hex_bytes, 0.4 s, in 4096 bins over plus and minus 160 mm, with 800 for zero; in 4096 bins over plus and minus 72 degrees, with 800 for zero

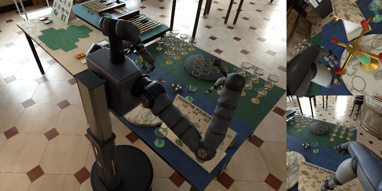R 357 672 752, -35 87 36, 73 0 69, 96, tips 15 -12 123, 21 106 124, 4 106 125, -13 107 122, -28 104 102. L 47 901 1189, 2 100 6, -85 -1 52, 26, tips 15 -25 125, 25 -66 125, 8 -66 125, -10 -41 59, -21 -40 53. Base. Camera 1193, 1 70 72, 100 -2 0

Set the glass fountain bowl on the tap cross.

8008008008008008000008008008008008008008008008008008008008008008007E77FF6BB800800800BA38007F18017F48018017F38027FF80281383D7F67F981F800800800
